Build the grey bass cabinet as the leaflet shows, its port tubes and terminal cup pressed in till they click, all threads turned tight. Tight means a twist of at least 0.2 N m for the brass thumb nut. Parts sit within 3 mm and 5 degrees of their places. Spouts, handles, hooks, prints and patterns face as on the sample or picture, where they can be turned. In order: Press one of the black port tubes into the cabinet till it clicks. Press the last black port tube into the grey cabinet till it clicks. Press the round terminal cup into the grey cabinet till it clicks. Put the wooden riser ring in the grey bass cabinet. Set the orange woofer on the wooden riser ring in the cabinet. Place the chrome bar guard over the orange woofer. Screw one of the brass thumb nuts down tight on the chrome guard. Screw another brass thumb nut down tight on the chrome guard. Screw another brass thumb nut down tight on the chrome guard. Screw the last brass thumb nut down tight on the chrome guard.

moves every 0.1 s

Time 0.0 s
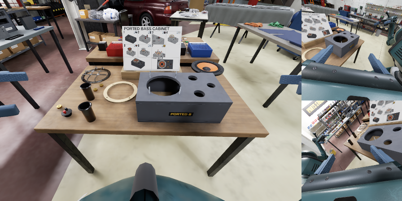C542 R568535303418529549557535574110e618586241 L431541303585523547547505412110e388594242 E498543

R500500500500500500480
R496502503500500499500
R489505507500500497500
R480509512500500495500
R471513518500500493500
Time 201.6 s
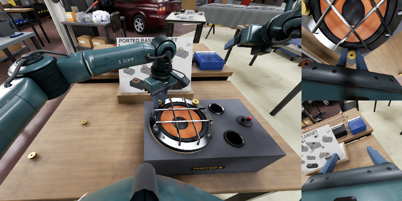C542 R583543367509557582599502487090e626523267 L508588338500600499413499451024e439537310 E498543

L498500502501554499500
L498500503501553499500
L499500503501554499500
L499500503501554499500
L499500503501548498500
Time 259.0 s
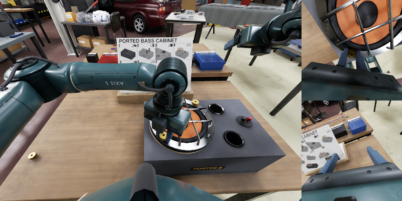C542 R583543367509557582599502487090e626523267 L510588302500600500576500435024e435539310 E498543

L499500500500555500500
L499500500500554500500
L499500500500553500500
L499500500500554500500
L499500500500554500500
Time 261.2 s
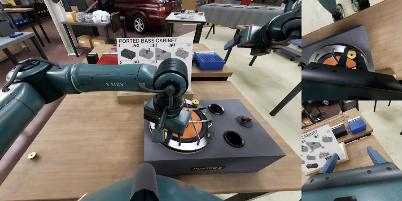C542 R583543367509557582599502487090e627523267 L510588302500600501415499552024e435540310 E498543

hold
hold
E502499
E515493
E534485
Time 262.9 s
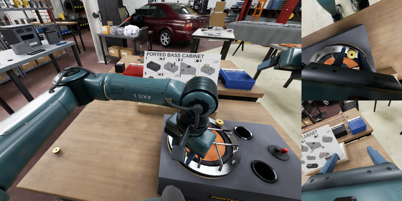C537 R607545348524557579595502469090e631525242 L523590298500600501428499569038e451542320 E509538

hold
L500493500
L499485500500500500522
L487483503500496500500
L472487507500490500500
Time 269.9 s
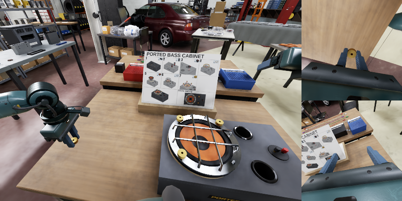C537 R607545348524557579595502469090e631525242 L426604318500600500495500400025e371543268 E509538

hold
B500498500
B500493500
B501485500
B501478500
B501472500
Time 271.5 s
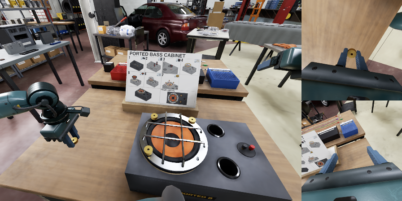C537 R607545348524557579595501469090e631525242 L426604318500600500495500400025e371543268 E509538

hold
hold
hold
L506498499500497500500
L513495497500494500500
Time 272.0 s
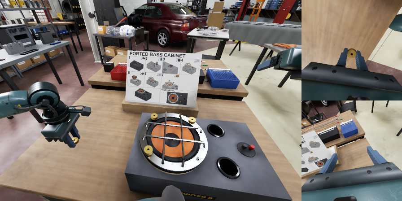C537 R607545348524557579595501469090e631525242 L428604318500600500499500400025e371544269 E509538

L521492495500491500500
L529489493500487500500
L534487493500484500500
L537486492500483500500
L538486491499482500500
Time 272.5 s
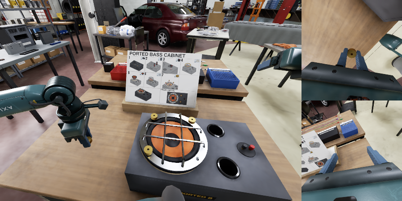C537 R607545348524557578595501469090e631525242 L443598315499600500522500403025e376545281 E509538

L538486491499482499500
L538486492500483499500
L538486492500482500500e527495533
L537486491500482500500
L538486491500482500500
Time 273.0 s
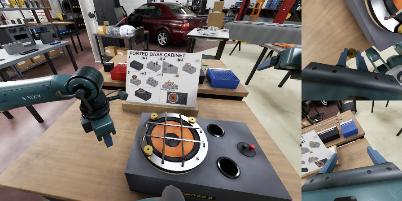C537 R607545348524557578595501469090e631525242 L466589309500600500556500417025e390543299 E509538

L538486492500482500500
L538486492500482500500
L537486492500482499500
L537486491499483499500
L538486492499483500500
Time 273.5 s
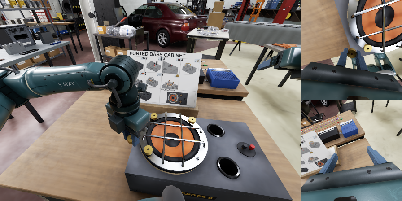C537 R607545348524557578595501469090e631525242 L485582305500600500578500438025e411539313 E509538

L538486492500482500500
L538487491500482500500
L538489491500482499500
L539493492500482499500
L539496491500482500500
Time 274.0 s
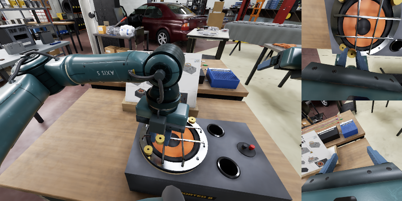C537 R607545348524557578595501469090e631525242 L508576300500600500596500471025e434533319 E509538

L539498491500482500500
L539501491500482500500
L539504492500483500500
L538506492500483499500
L531510493501486499500
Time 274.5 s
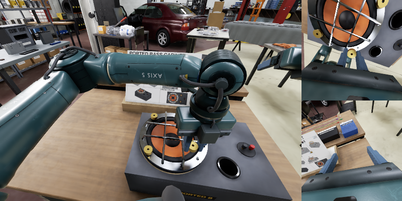C537 R607545348524557578595501469090e631525242 L529578296500600500600500503025e456530318 E509538

L522513495500490500500
L512513498500495500500
L504511500
L500505500500500499500
hold
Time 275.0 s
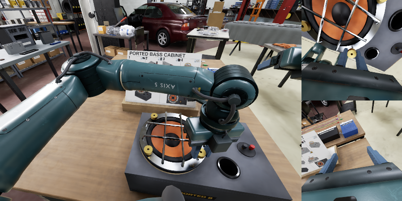C537 R607545348524557579595501469090e631525242 L534583295500600500599500510025e462533317 E509538

L500500500
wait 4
L500501500
L500503501
L500505501
L500506501
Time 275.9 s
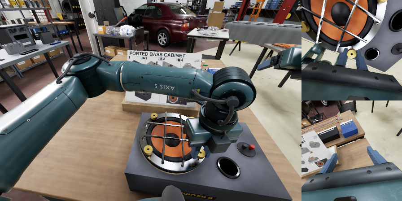C537 R607545348524557579595502469090e631525242 L534584295500600500600500510025e462533318 E509538

L500505501
L500505501
L500505500
L500505500
L500505500
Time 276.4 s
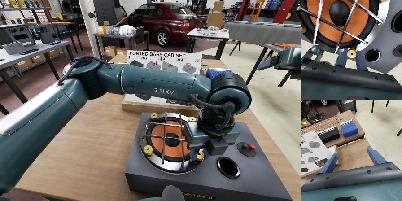C537 R607545348524557579595502469090e631525242 L534587295500600500600500510025e462535318 E509538

L500506500
L500504500
hold
hold
L500500500500500500500
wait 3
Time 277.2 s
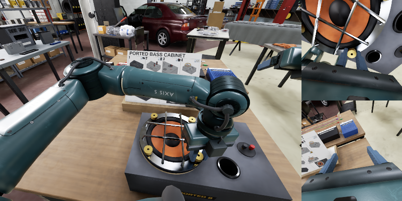C537 R607545348524557579595502469090e631525242 L534588295500600500600500510025e462535318 E509538

L500501500500513500504
L500502501500527500500
L500502501500539500500
L500502501500547499500
L500502501500551499500
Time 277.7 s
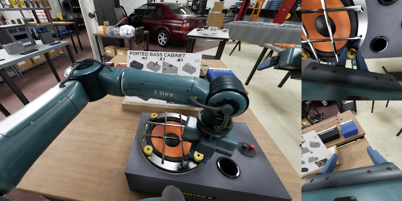C537 R607545348524557579595502469090e631525242 L534588295500600500586500448025e462536318 E509538

L500502500500552500500
L500502500501551500500
L500502500500551499500
L500502500500553500500
L500502500500552500500
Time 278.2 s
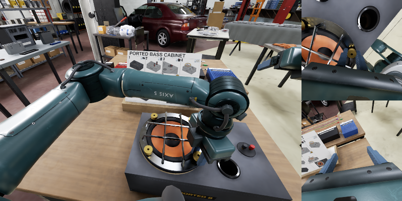C537 R607545348524557579595502469090e631525242 L534588295500600500505500400025e462537318 E509538

L500502500500551500500
L500502500500551500500
L500502500500553500500
L500502500500552500500
L500502500500552500500
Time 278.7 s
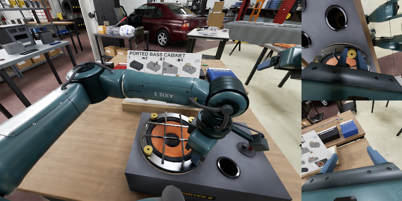C537 R607545348524557579595502469090e631525242 L534589296500600500421500439025e462538318 E509538

L500502500500552500500
L500502500500552500500
L500502500500551500500
L500502500500552500500
L500502500500552500500
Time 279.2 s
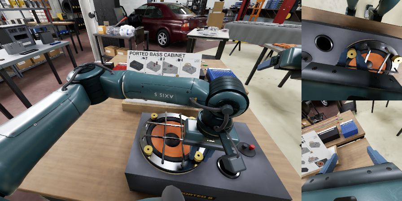C537 R607545348524557579595502469090e631525242 L534589296500600500405500531025e462539318 E509538

L500502500500552500500
L500501500500552500500
L500501500500551500500
L499501500500550500500
L499501500500543500500
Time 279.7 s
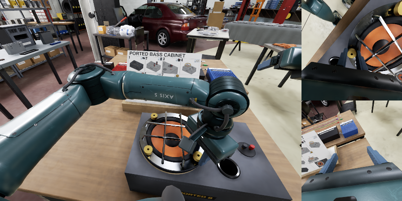C537 R607545348524557579595502469090e631525242 L534589295500600500469500595025e462539318 E509538

L499501500500533500500
L499501500500519500500
hold
L500501500500501500500
hold
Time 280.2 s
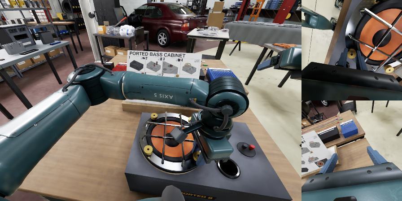C537 R607545348524557579595502469090e631525242 L534589295500600500493500600024e462540318 E509538

hold
L500501500500500500510
hold
hold
hold
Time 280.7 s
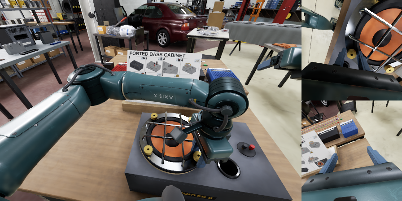C537 R607545348524557579595502469090e631525242 L534589295500600500493500600034e462540318 E509538

L500500500500497500500
L500500500500486500500
L500500500500473500500
L500500500500459500500
L500500500500450500500
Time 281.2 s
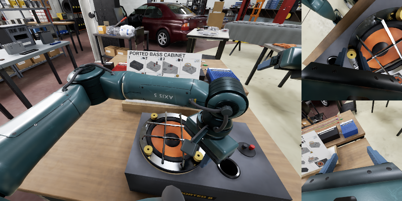C537 R607545348524557579595502469090e631525242 L533589295500600500447500585034e462539318 E509538

L500500500499448500500
L501500500499446500500
L501500500500446500500
L500500500500447500500
L500500500500446500500
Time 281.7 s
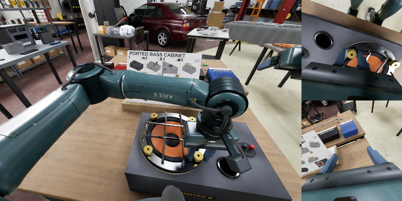C537 R607545348524557579595502469090e631525242 L534589295500600500400500499034e462539318 E509538

L500500500500446500500
L500500500500446500500
L500500500499447500500
L500500500499447500500
L500500500500445500500
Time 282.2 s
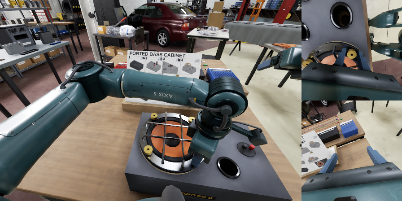C537 R607545348524557579595502469090e631525242 L534589295501600500448500414034e461538318 E509538

L500500500500446500500e500501500
L500500500500446500500
L500500500500447500500
L500500500500447500500
L500500500500447500500
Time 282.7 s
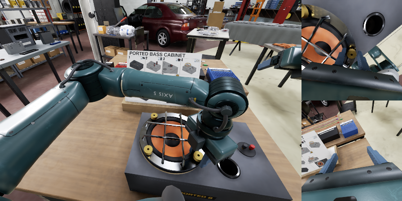C537 R607544348524557579595502469090e631525242 L534589295501600501546500411034e461537318 E509538

L500500500499446500500
L500500500499445500500
L500500500500446501500
L500500500500446501500e501501500
L500500500500446500500
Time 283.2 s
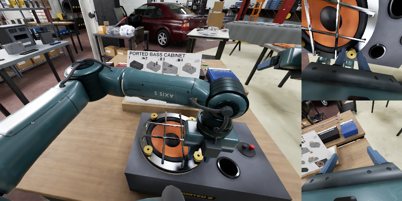C537 R607545348524557579595502469090e631525242 L534589295500600500600500492034e462536318 E509538

L500500500500446500500
L500500500500447500500
L500500500500455500500
L500500500500465500500
L500500500499481500500
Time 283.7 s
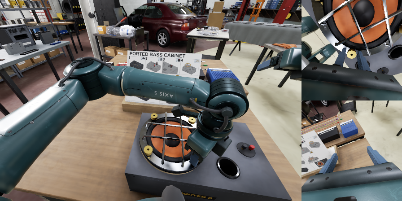C537 R607545348524557578595501469090e631525242 L534589295500600501574499567034e462535318 E509538

hold
hold
L500500500500501500487
hold
hold
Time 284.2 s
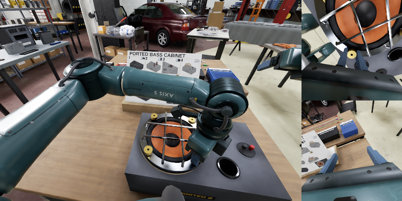C537 R607545348524557579595502469090e631525242 L534589295500600500573500569025e462535318 E509538

L500501500
L500501500500502500500
L500501500500513500495
L500501500500527500500
L500501500501541500500
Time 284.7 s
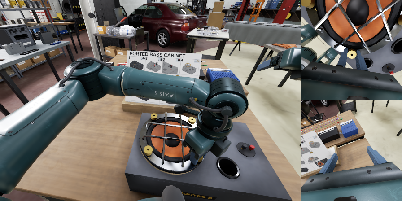C537 R607545348524557579595502469090e631525242 L534589295500600500589500546024e462536318 E509538

L500501500501550500500
L500501500500553500500
L500501500500555500500
L500501500500555500500
L500501500500555500500
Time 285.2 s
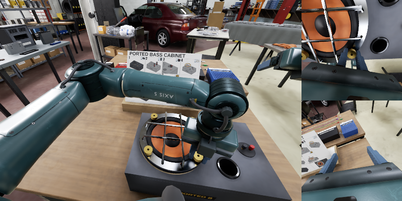C537 R607545348524557579595502469090e631525242 L534589295500600500586500449024e462537318 E509538

L500500500500554500500
L500500500500554500500
L500500500500554499500
L500500500500554499500
L500500500500555500500
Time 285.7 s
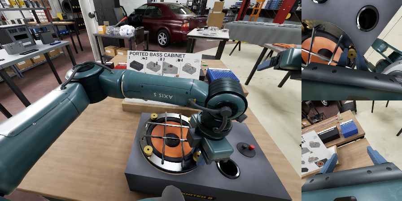C537 R607545348524557579595502469090e631525242 L534589295501600500501500400024e461538318 E509538

L500500500500554500500
L500500500500554500500
L500500500500554500500
L500500500500553500500
L500500500500554500500
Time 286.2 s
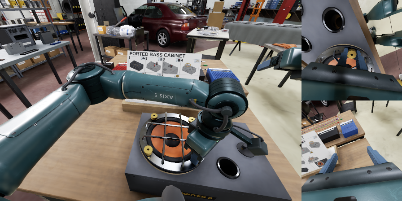C537 R607545348524557579595502469090e631525242 L534589295500600500421500438024e462539318 E509538

L500500500500554499500
L500500500500555499500
L500500500500554500500
L500500500500555500500
L500500500500554499500
